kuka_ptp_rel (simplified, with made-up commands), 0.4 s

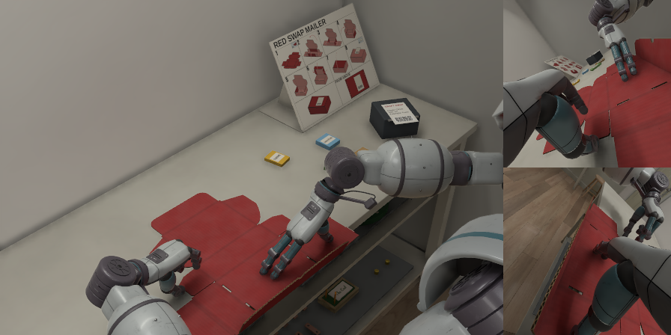R joints 64 43 -55 107 69 -61 -39, 635 -80 8, 13 -3 -99, 11 99 -2, 119, tips 23 -32 144, 34 160 137, 5 169 143. L joints 57 30 -20 76 96 -76 -74, 763 183 34, 8 -44 -89, -15 88 -45, 27, tips 22 -26 153, 22 -93 154, 8 -54 93. Torso joints 443. Base. Camera -90 835 1154, 56 -57 -60, -71 -70 0

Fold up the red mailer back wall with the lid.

R: SET_index({index_x 0.0, index_y -1.0, index_z 0.5})
R: SET_middle({middle_x 0.8, middle_y -1.3, middle_z 0.8})
L: PTP_REL {A1 -0.02, A2 -0.49, A3 -0.19, A4 0.66, A5 -0.32, A6 0.46, A7 0.69}
L: GRIP(33.3)
L: SET_thumb({thumb_x -0.2, thumb_y 2.3, thumb_z -0.2})
